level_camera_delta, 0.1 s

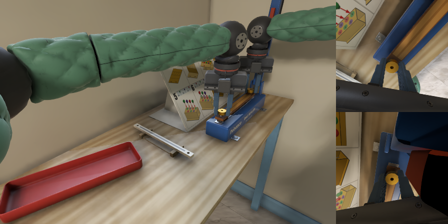R 305 279 689, 0 100 0, 96 0 -29, 25. L 155 279 523, 0 100 0, 95 0 -30, 25. Camera 369, -2 47 88, 100 5 0

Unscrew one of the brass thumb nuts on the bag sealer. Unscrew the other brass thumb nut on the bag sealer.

R500500499500451500515 L501500500500450500510
